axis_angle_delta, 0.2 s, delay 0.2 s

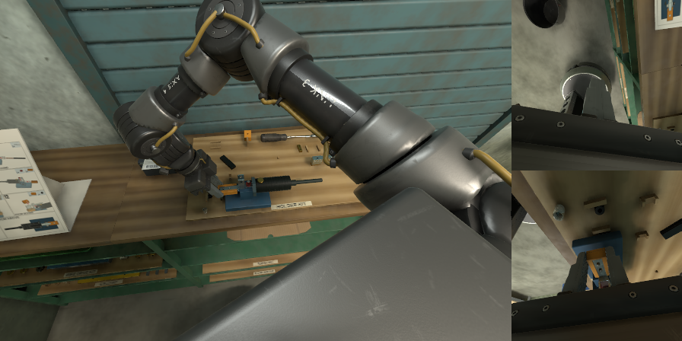R 463 -110 74, -17 -37 -91, 92 -39 -1, 27. L 429 358 192, 0 0 -100, 63 -78 0, 0. Base. Head -30 52. Camera 115 -37 592, 53 -31 -79, -50 -87 0

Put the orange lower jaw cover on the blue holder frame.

right position: -0.2 -0.3 0.0; rotation: 0.27 -0.20 -0.94 0.1; gripper: 0.1
left position: 0.0 0.0 0.0; gripper: 0.0
